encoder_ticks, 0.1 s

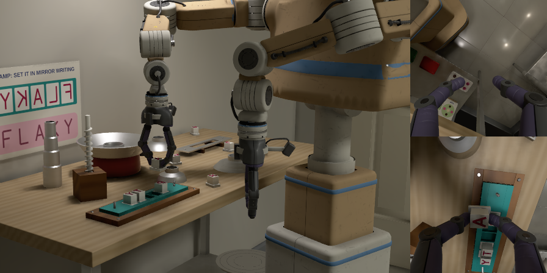R joints 89 29 -106 91 -73 -2 39, 406 -247 872, 0 -1 -100, -38 92 0, 21, tips 0 -18 146, 0 19 146. L joints 90 12 -111 72 -69 5 26, 442 172 867, 0 0 -100, 58 81 0, 41, tips 0 29 146, 0 -28 146. Torso joints 544. Base. Camera 1263 1104 1280, -59 -78 -21, -80 60 1
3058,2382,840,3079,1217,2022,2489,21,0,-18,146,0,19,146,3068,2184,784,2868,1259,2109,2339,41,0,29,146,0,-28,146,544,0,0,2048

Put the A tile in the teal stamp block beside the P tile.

3081,2286,797,2968,1249,2076,2503,6,0,-8,142,0,4,141,3068,2185,784,2870,1259,2108,2340,41,0,29,146,0,-28,147,544,0,0,2048
